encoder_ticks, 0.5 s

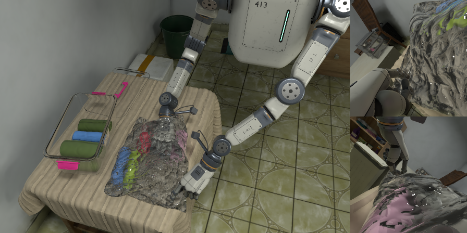R joints -25 15 9 80 -57 22 64, 346 -260 521, 46 8 -88, 86 19 47, 0, tips 65 96 79, 23 81 105, 4 84 111, -13 78 106, -32 69 91. L joints 41 -14 -88 28 6 -21 58, 466 -142 517, 10 -7 -99, -84 53 -12, 0, tips 33 -78 94, 29 -110 121, 5 -40 64, -10 -38 58, -22 -38 55. Torso joints 443. Camera 979 1 1458, -65 -23 -72, -31 95 -2
1759,2217,2145,2958,1403,2301,2779,0,65,96,79,23,81,105,4,84,111,-13,78,106,-32,69,91,2515,1888,1052,2369,2120,1814,2708,0,33,-78,94,29,-110,121,5,-40,64,-10,-38,58,-22,-38,55,443

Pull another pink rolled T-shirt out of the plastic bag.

1702,2196,2189,2975,1429,2348,2735,0,65,95,80,24,80,105,4,85,111,-13,78,106,-31,69,90,2517,1880,1045,2354,2149,1812,2685,0,33,-78,95,29,-105,123,5,-40,64,-10,-37,59,-22,-37,55,443
